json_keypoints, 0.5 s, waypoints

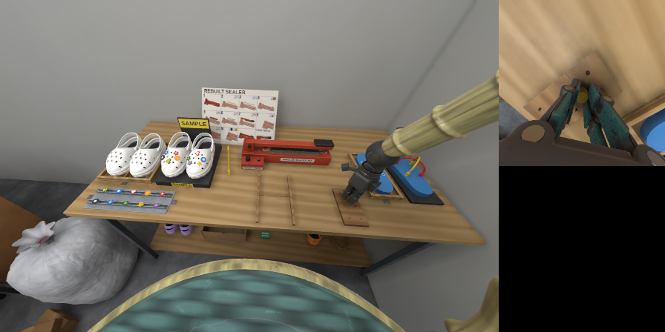R 551 -377 38, 0 0 -100, 58 -81 0, 17. Base. Camera 131 6 609, 70 5 -71, 7 -100 0
{"arm": {"points": [550.8, -377.0, 158.2, 540.6, -361.9, 38.2, 562.2, -392.2, 38.3]}, "base": [0.0, 0.0, 0.000]}

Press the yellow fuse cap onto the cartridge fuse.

{"arm": {"points": [553.2, -372.1, 183.6, 547.0, -364.1, 63.6, 558.8, -380.7, 63.6]}, "base": [-0.1, 0.0, 0.001]}
